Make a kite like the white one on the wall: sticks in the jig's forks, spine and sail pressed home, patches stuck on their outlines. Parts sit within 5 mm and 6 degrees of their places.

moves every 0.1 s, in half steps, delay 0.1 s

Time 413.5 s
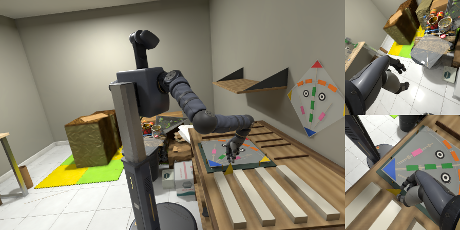C515 R566626452479584450473545585006t515531624i515562625m506543574r490540566l479539560e527554410 L431589651500600500576500435033t515477625i524429626m506429625r490460566l479461559e372527622

R496488498499492491500e477514500
R497488499499492491500e479510501
R499492498500494493500i500501500e480512502
R499496498
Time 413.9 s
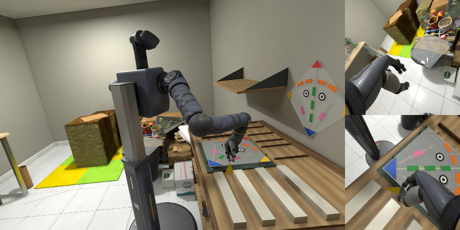C515 R566624452487585449472547584006t515531624i515562625m506543574r490540566l479539560e522557410 L430589651500600500576500435033t515477625i524429626m506429625r490460566l479461559e372527622

hold
hold
R499502505498500492500
R497506511496502486500
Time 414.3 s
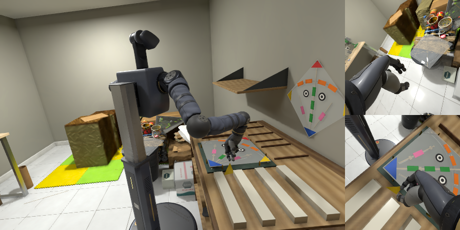C515 R566623452489585449471547584007t515531624i515562625m506543574r490540566l479539560e521558410 L430589651500600500576500435033t515477625i524429626m506429625r490460566l479461559e372527622

R496508516497502479500e469522507
R495510519496502474500e456536512
R496514516497502476500e460530512
R497516511498502480500
